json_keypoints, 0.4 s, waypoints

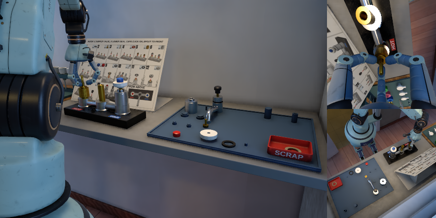R 360 281 111, 0 0 -100, -68 73 0, 20, tips 0 -20 133, 15 9 133, -14 8 133. Base. Camera -257 -404 308, 83 46 -32, 48 -88 -2
{"arm": {"points": [359.9, 281.6, 231.4, 373.3, 266.9, 111.4, 346.4, 296.0, 111.3], "thumb": [0.0, -19.9, 132.5], "index": [15.4, 9.1, 132.5], "middle": [-13.7, 7.7, 132.8]}, "base": [0.0, 0.0, 0.000]}

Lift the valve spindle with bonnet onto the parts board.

{"arm": {"points": [359.9, 281.6, 231.4, 368.6, 272.0, 111.4, 351.1, 290.9, 111.4], "thumb": [0.0, -13.3, 132.6], "index": [9.1, 5.3, 132.6], "middle": [-5.8, 3.6, 132.9]}, "base": [-0.7, 0.1, 0.000]}
